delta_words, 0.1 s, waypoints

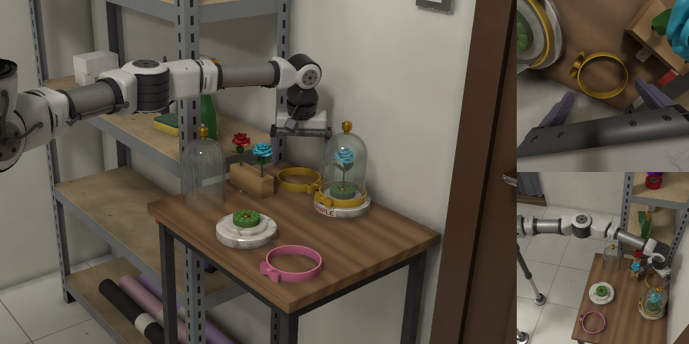R 107 630 1514, 2 99 15, -100 0 10, 110. Base. Camera 1492, 1 40 92, 100 -1 0

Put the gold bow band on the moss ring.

R left 1 down 28 away 2 B500500500
